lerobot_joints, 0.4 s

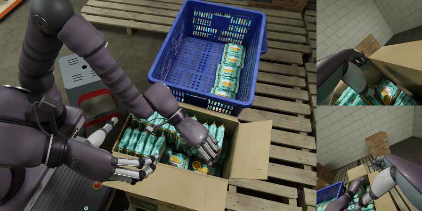R joints 51 -27 75 122 32 11 45, 514 18 1048, 35 77 -53, 90 -43 -4, 114, tips 15 -24 137, 21 109 141, 4 109 141, -13 110 136, -28 111 118. L joints -34 32 -37 122 -35 -33 16, 671 146 779, 39 -15 -91, -82 38 -41, 64, tips 15 -4 139, 21 -89 141, 4 -78 141, -12 -81 136, -27 -84 121. Torso joints 329. Camera 654 -202 1538, -19 54 -82, 94 33 0
{"right_j1.pos": 50.6, "right_j2.pos": -26.8, "right_j3.pos": 75.4, "right_j4.pos": 121.8, "right_j5.pos": 31.9, "right_j6.pos": 10.9, "right_j7.pos": 45.1, "right_grip.pos": 100, "right_thumb_x.pos": 15.1, "right_thumb_y.pos": -24.4, "right_thumb_z.pos": 137.4, "right_index_x.pos": 21.1, "right_index_y.pos": 109.2, "right_index_z.pos": 140.6, "right_middle_x.pos": 3.9, "right_middle_y.pos": 109.5, "right_middle_z.pos": 140.5, "right_ring_x.pos": -12.6, "right_ring_y.pos": 110.0, "right_ring_z.pos": 135.9, "right_little_x.pos": -28.1, "right_little_y.pos": 111.1, "right_little_z.pos": 118.2, "left_j1.pos": -34.4, "left_j2.pos": 32.5, "left_j3.pos": -36.8, "left_j4.pos": 122.2, "left_j5.pos": -34.6, "left_j6.pos": -32.8, "left_j7.pos": 16.5, "left_grip.pos": 56, "left_thumb_x.pos": 15.2, "left_thumb_y.pos": -3.9, "left_thumb_z.pos": 139.3, "left_index_x.pos": 20.8, "left_index_y.pos": -89.1, "left_index_z.pos": 140.6, "left_middle_x.pos": 3.9, "left_middle_y.pos": -77.5, "left_middle_z.pos": 141.2, "left_ring_x.pos": -12.3, "left_ring_y.pos": -81.0, "left_ring_z.pos": 136.1, "left_little_x.pos": -27.3, "left_little_y.pos": -83.5, "left_little_z.pos": 120.8, "t1.pos": 328.6}

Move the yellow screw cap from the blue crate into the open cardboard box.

{"right_j1.pos": 50.5, "right_j2.pos": -26.8, "right_j3.pos": 75.3, "right_j4.pos": 121.8, "right_j5.pos": 31.9, "right_j6.pos": 10.9, "right_j7.pos": 45.1, "right_grip.pos": 100, "right_thumb_x.pos": 15.1, "right_thumb_y.pos": -24.4, "right_thumb_z.pos": 137.4, "right_index_x.pos": 21.1, "right_index_y.pos": 109.2, "right_index_z.pos": 140.6, "right_middle_x.pos": 3.9, "right_middle_y.pos": 109.5, "right_middle_z.pos": 140.5, "right_ring_x.pos": -12.6, "right_ring_y.pos": 110.0, "right_ring_z.pos": 135.9, "right_little_x.pos": -28.1, "right_little_y.pos": 111.1, "right_little_z.pos": 118.2, "left_j1.pos": -38.8, "left_j2.pos": 22.0, "left_j3.pos": -37.7, "left_j4.pos": 122.6, "left_j5.pos": -39.9, "left_j6.pos": -22.5, "left_j7.pos": 19.7, "left_grip.pos": 58, "left_thumb_x.pos": 15.3, "left_thumb_y.pos": -0.9, "left_thumb_z.pos": 139.3, "left_index_x.pos": 20.8, "left_index_y.pos": -82.7, "left_index_z.pos": 140.6, "left_middle_x.pos": 3.9, "left_middle_y.pos": -82.8, "left_middle_z.pos": 140.5, "left_ring_x.pos": -12.3, "left_ring_y.pos": -83.3, "left_ring_z.pos": 136.1, "left_little_x.pos": -27.3, "left_little_y.pos": -85.8, "left_little_z.pos": 120.7, "t1.pos": 328.7}
